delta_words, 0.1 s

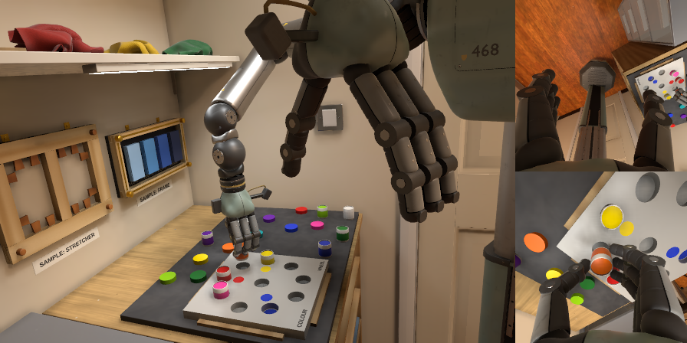R -81 404 796, 0 100 -1, 48 -1 -88, 30, tips 0 -24 145, 23 21 146, 0 24 147, -23 21 146. L 72 93 302, 0 100 0, -60 0 80, 126, tips 0 76 145, 23 -74 147, 0 -74 147, -23 -74 147. Base. Camera 1357, -3 27 96, 100 9 0

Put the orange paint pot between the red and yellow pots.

R down 1 away 1 tipaway 2 tipleft 1 close 15t500504499i500500500m500496499r500500500 L right 0 tipaway 0 B500500500
